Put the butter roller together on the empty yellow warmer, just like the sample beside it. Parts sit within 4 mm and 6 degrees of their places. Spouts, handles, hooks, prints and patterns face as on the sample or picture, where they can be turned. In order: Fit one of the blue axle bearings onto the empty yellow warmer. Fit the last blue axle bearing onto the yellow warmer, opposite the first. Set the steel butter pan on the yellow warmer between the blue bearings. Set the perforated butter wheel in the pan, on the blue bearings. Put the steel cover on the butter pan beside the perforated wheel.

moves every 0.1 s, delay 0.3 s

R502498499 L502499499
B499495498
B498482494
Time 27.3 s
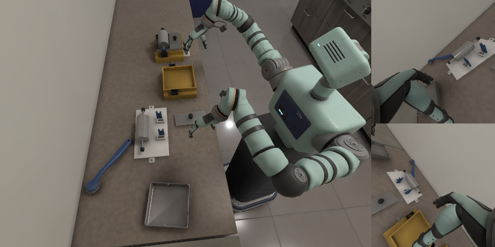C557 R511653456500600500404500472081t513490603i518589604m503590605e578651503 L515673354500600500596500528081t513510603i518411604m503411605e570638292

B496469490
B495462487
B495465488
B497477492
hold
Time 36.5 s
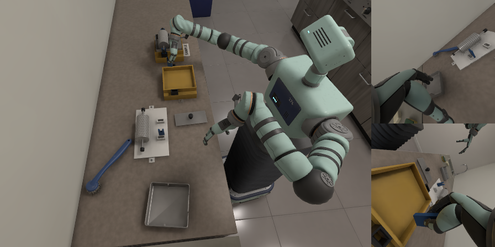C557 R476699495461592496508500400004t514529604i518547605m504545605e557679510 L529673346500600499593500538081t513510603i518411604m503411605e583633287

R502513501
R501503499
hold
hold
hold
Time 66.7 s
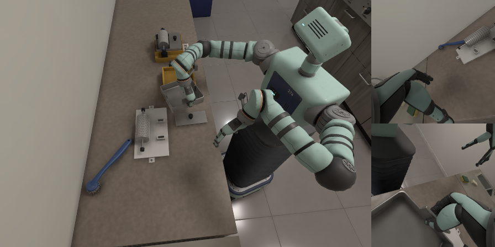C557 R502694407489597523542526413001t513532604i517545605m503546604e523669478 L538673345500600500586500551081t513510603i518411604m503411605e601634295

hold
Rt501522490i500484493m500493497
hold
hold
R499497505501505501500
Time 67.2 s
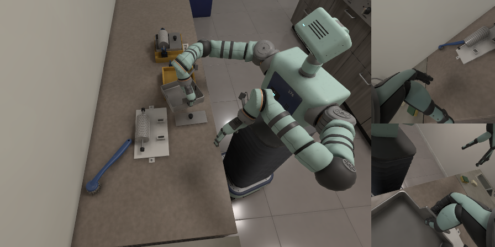C557 R503694409489597523542525413001t513532604i517545605m503546604e523669479 L538673346500600499586500551081t513510603i518411604m503411605e600633295

R495496515502512501500i502483492m501494497
R490496522503518501500
R487496526504523501500
R486496528504525501500
R485496528504525502500i499485493
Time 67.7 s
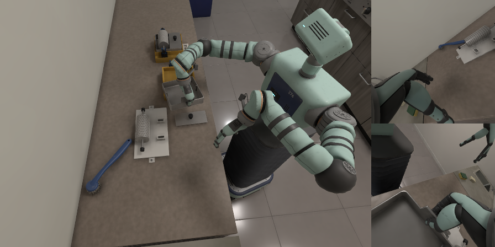C557 R501693410491596525534526410000t512532604i515545605m503545604e524669482 L538673345500600500586500551081t513510603i518411604m503411605e600633295

R485495527504525502500
R485495527504525501500
R485495528504525501500
R485495528504525501500
R485496529504525501500
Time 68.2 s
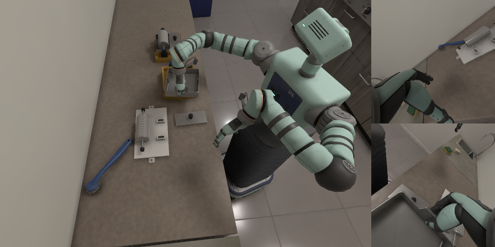C557 R493692426503595531490532406001t512532604i517545605m503546604e528664493 L538673346500600500586500551081t513510603i518411604m503411605e600633295

R485496530504525501500
R485496530504525500500
R484496530503525499500
R483497531503525499500
R483497532504525499500
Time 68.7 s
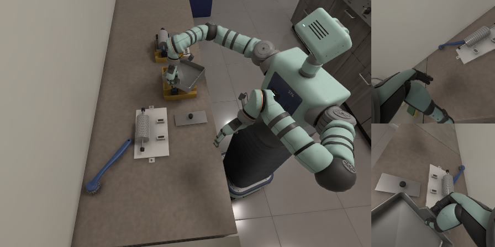C557 R484691442517593532447536423001t512532604i517545605m503546604e533659502 L538673346500600500586500551081t513510603i518411604m503411605e600633295

R483497534504525499500
R483497534503525499500
R483499534503525498500
R483501533503524498500
R488509524503517499500
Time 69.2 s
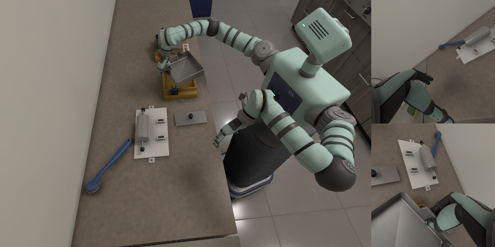C557 R474691460533591524418540459001t512532604i517545605m503546604e535655505 L538673346500600500586500551081t513510603i518411604m503411605e600633295

R495517512502509499500
R499514504501504499500
hold
hold
hold
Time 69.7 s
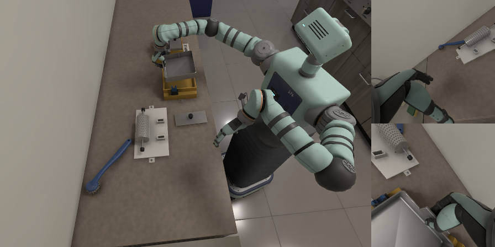C557 R466697475542590513410543493001t512532604i517545605m503546604e535657504 L538673346500600499586500551081t513510603i518411604m503411605e600633295

hold
hold
R502497499500500498500
hold
hold
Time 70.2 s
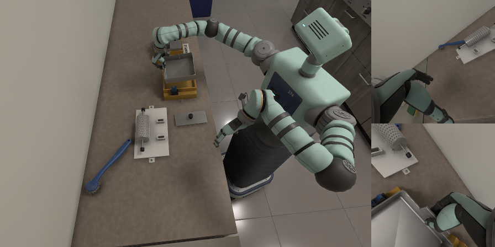C557 R466698475542590513410543493001t512532604i517545605m503546604e535657504 L538673346500600500586500551081t513510603i518411604m503411605e600633295

R503504499
R503510499500499499500
R503512499
R503512499
R502513499
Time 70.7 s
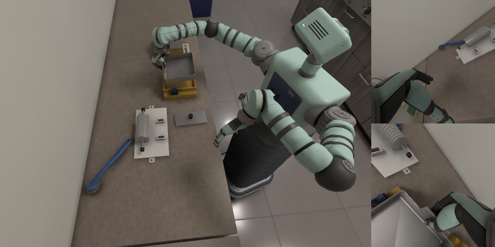C557 R466699475543590513410544493001t512532604i517545605m503546604e535657504 L538673346500600500586500551081t513510603i518411604m503411605e600633295

R501514499
R497509497500500499500
R494504495499500499500
R496502497497500501500t502522490m501493496
R501501500496500503500
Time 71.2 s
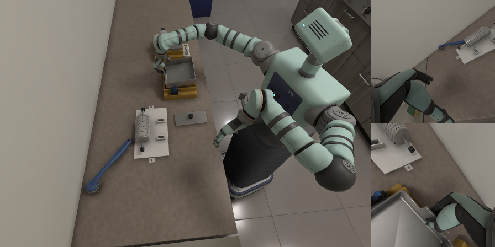C557 R466707475543590513410544492001t512532604i517545605m503546604e535661505 L538673346500600499586500551081t513510603i518411604m503411605e600633295

R505500502495500506500
R506500502495500508500
R505502501497500505500
R504505501498500501500
R503507500
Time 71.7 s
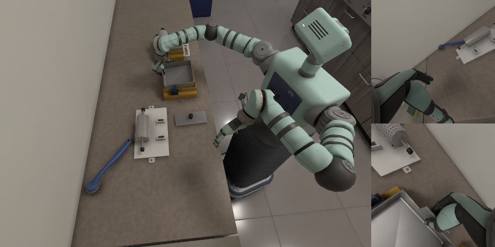C557 R464710474538592508408538490000t512532604i517545605m504545604e536662507 L538673346500600500586500551081t513510603i518411604m503411605e600633295

R502507500500500498500
R502503500
hold
hold
R503499499500500500500t501511496i500492497m500496498
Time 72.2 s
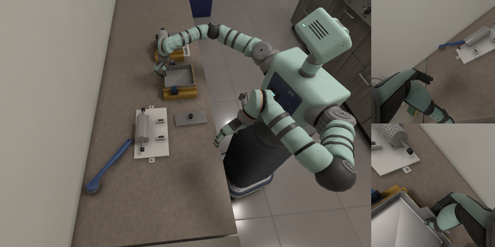C557 R465715475533594504407534488001t513532604i517545605m504546604e539664510 L538673346500600500586500551081t513510603i518411604m503411605e600633295

R502499499t499500500i500499500m500499500
Rt500499500i500501500m500501500
Rt500499500i499502500m500502500
Rt500499500i500502500m500503500
Rt500498500i500503500m500503500
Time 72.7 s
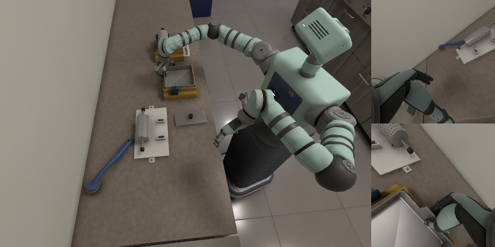C557 R466715475533594504406533488002t513531604i518546605m504545604e539664510 L538673346500600499586500551081t513510603i518411604m503411605e600633295

Rt500491500i500510500m500509501
Rt500486500i500515500m500515501
Rt500483500i500518500m500518501
Rt500482500i500518500m500519501
Rt500482500i500518500m500519501
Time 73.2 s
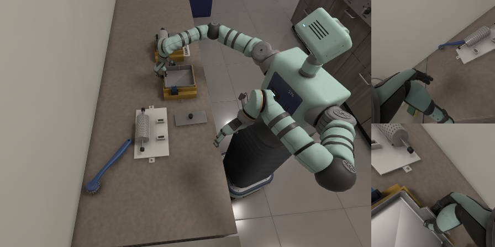C557 R466715475534594504407534488011t513527604i518551605m504551604e539664510 L538673346500600500586500551081t513510603i518411604m503411605e600633295

Rt500483500i500518500m500519500
Rt500484498i500513499m500515499
Ri500509498m500509499
hold
hold
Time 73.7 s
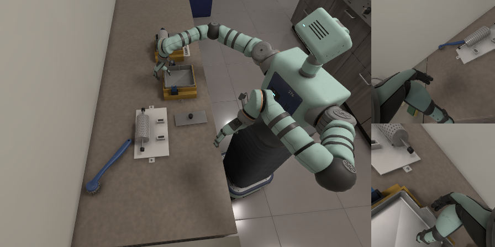C557 R466715475534594504407534488068t512500605i518580606m504580606e539664510 L538673346500600500586500551081t513510603i518411604m503411605e600633295

Rt500499500
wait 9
R502497500
hold
R502491499
R501481499
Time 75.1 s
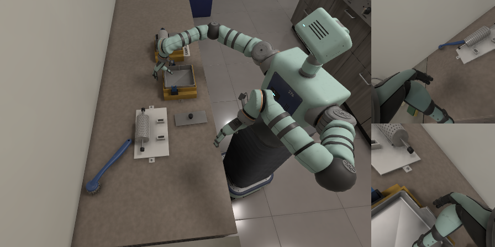C557 R466715475534594504407534488081t512489603i518588605m504589605e539664510 L538673346500600500586500551081t513510603i518411604m503411605e600633295

R501469499
R502460498
R500463488500501503500
R496475470500501506500
R493487457499500509500
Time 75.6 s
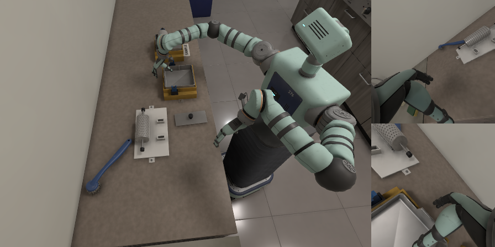C557 R466706475534594504407534488081t512489603i518588605m504589605e539659509 L538673346500600499586500551081t513510603i518411604m503411605e600633295

R492496451499500510500
R492501450499500510500
R492502450499501511500
R492501451498501511500
R493501452498500511500
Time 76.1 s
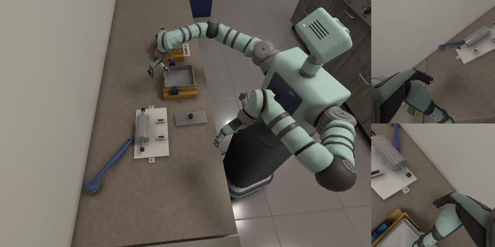C557 R461697456521598503403521489081t512489603i518588605m504589605e533660501 L538673346500600499586500551081t513510603i518411604m503411605e600633295

R493501451499500511500
R492501451499500510500
R492501451498500510500
R492502451498500511500
R492502451499501511500
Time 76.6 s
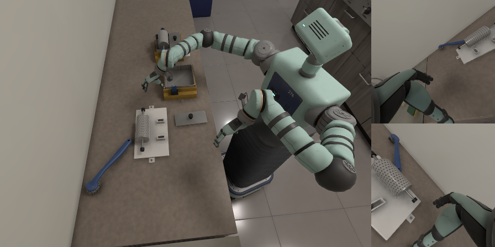C557 R455699428501600501401501489081t512489603i518588605m504589605e525664486 L538673346500600499586500551081t513510603i518411604m503411605e600633295

R492501451499501511500
R493505454499500511500
R494512459498500511500
R496518470498500510500
R499522486499500507500
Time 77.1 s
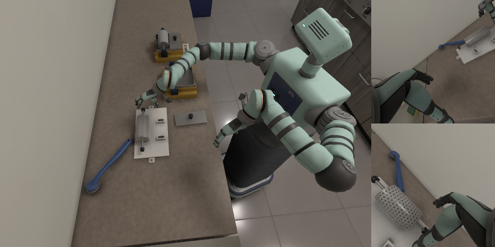C557 R449701401482598499402482491081t512489603i518588605m504589605e521669465 L538673345500600499586500551081t513510603i518411604m503411605e600633295

R501518497500500504500
R501507501
R501501501499500501500
hold
hold
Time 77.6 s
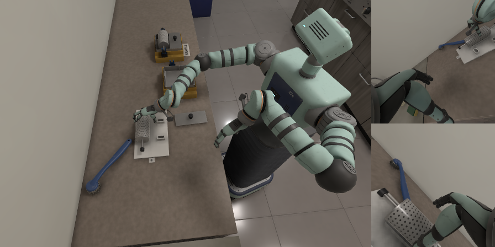C557 R447710390469595497405469491081t512489603i518588605m504589605e521675458 L538673345500600500586500551081t513510603i518411604m503411605e600633295

hold
hold
hold
hold
hold
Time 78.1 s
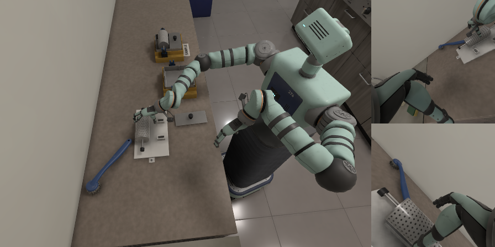C557 R447710390469595497405469491081t512489603i518588605m504589605e521675458 L538673345500600500586500551081t513510603i518411604m503411605e600633295

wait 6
R497509500
R493520499501500500500
R492524499
R492524499
R493521500
R496516500
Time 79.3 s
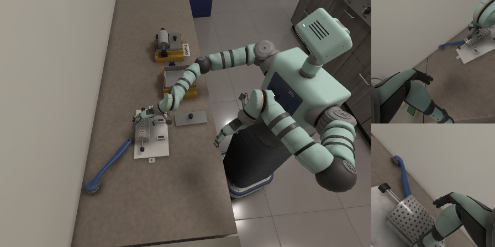C557 R444718390469595498405469491081t512489603i518588605m504589605e522679455 L538673345500600500586500551081t513510603i518411604m503411605e600633295

R499508500
hold
hold
hold
hold
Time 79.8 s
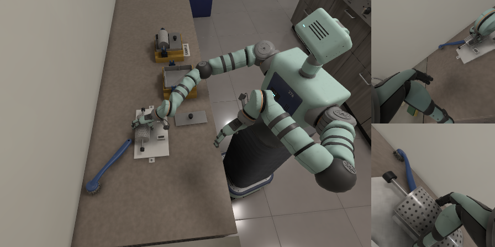C557 R441726389469595498405469491081t512489603i518588605m504589605e523682451 L538673345500600500586500551081t513510603i518411604m503411605e600633295

hold
R501498502
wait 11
Rt500502501i500499501m500499501
Rt500510502i500495501m500494501
Rm500495500
Ri500494500
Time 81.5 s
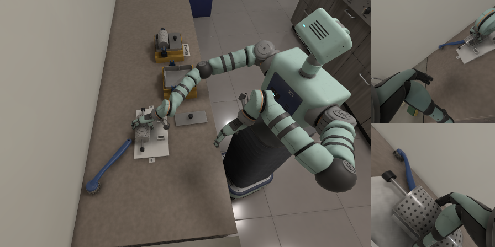C557 R441726390469595498405469491081t512490603i518588605m504589605e523682452 L538673345500600500586500551081t513510603i518411604m503411605e600633295

Rt500503500m500496500
Rt500502500i500496500m500495500
Rt500502500i500495500m500495500
Rt500498500i500495500m500495500
Ri500501500m500495500
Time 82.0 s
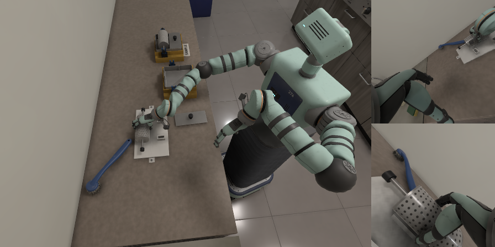C557 R441726390469595498405469491068t513500605i517580605m504581605e523682452 L538673345500600500586500551081t513510603i518411604m503411605e600633295

Rt500501500i500499500m499500500
Rt501512501i500492501m500497500
Rt501522500i500485500m500494499
Rt501527498i500481499m500490499
hold
Rt501526498
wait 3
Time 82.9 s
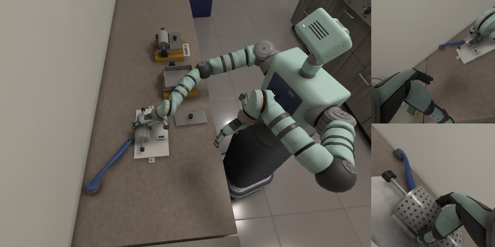C557 R441726390469595498405469491063t513501605i518577605m503577605e523682452 L538673345500600500586500551081t513510603i518411604m503411605e600633295

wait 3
R503485501
R503470501e496485503
R502457501e495478503
R503450502
R508450513
R513455526
R518470539
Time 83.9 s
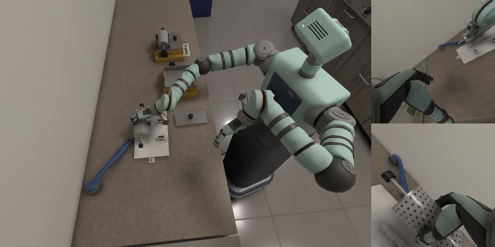C557 R441710390469595498405469491063t513501605i518576605m503577605e521674455 L538673345500600500586500551081t513510603i518411604m503411605e600633295

R521484547
R523491551e510494554
R523493552e514491553
R523494551e518490551
R523495550e522489549
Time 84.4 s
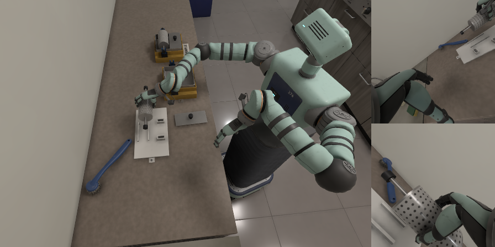C557 R449697408468595497406468491063t513501605i518576605m503577605e522669474 L538673345500600500586500551081t513510603i518411604m503411605e600633295

R524494550
R524493550
R523494550
R523493550
R523493550
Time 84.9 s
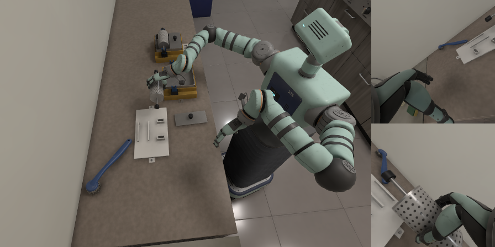C557 R463695438468595497406468491063t513501605i518576605m503577605e537662507 L538673346500600500586500551081t513510603i518411604m503411605e600633295

R524493550
R524494550
R522497547
R517509536
R512522523
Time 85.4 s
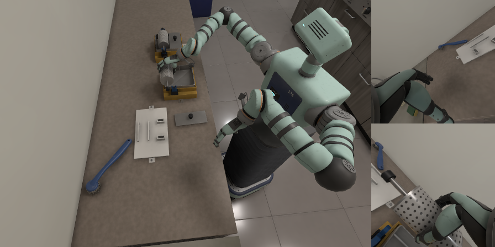C557 R473693463468595497406468491063t513501605i518576605m503577605e555650522 L538673346500600500586500551081t513510603i518411604m503411605e600633295

R506526511
R502523502
R501512499
hold
R504497500
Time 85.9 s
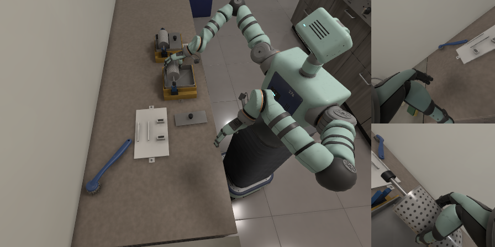C557 R479704477469595497405469491063t513501605i518576605m503577605e567642526 L538673346500600500586500551081t513510603i518411604m503411605e600634295

hold
hold
hold
R501497499
R500497498
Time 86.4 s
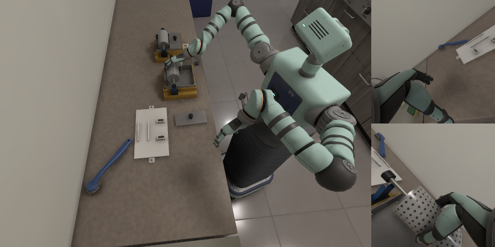C557 R480705478469595497405469491063t513501605i518576605m503577605e567642526 L538673346500600499586500551081t513510603i518411604m503411605e600633295

hold
R502497498
hold
hold
hold
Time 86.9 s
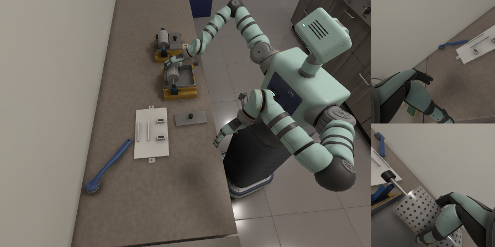C557 R479705477469595497405469491063t513501605i518576605m503577605e566642526 L538673346501600499586500551081t513510603i518411604m503411605e600633295

R503498498502500500500
R503499497503500501500
R503502497504500501500
R503504498
R502503500501500500500
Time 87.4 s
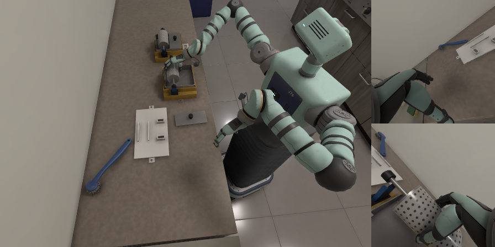C557 R479706477468595500406469490063t513501605i518576605m503577605e566643526 L538673346500600499586500551081t513510603i518411604m503411605e600633295

R502501503
R502501502498500500500
R502502501496500500500
R502505499497500500500
R502508498498500500500
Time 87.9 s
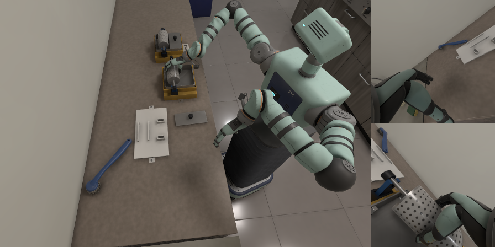C557 R479709477469595502406469490063t513501605i518576605m503577605e565644526 L538673346500600500586500551081t513510603i518411604m503411605e600633295

hold
R502499499
hold
hold
hold
